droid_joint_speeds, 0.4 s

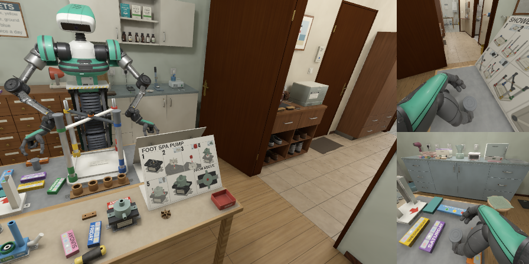R joints 27 40 -59 86 -3 -83 158, 494 -328 101, 57 -5 -82, -9 -100 0, 55, tips 15 11 124, 24 82 125, 6 82 125, -10 41 66, -21 39 59. L joints 36 39 -67 78 2 -80 159, 528 335 102, 57 5 -82, 8 -100 0, 56, tips 15 -11 124, 24 -82 125, 6 -82 125, -10 -40 66, -21 -39 59. Torso joints 418. Base. Camera 1744 -28 772, -77 46 -44, 48 87 8

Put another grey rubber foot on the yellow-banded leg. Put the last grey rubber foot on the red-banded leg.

[0.01, -0.06, -0.01, -0.14, -0.02, 0.08, 0.01, 0.42, 0.000, 0.000, 0.000, 0.000, 0.000, 0.000, 0.000, 0.000, 0.000, 0.000, 0.000, 0.000, 0.000, 0.000, 0.000, 0.00, -0.07, -0.01, -0.14, -0.03, 0.07, 0.01, 0.42, 0.000, 0.000, 0.000, 0.000, 0.000, 0.000, 0.000, 0.000, 0.000, 0.000, 0.000, 0.000, 0.000, 0.000, 0.000, 0.000, 0.000, 0.000, 0.000]
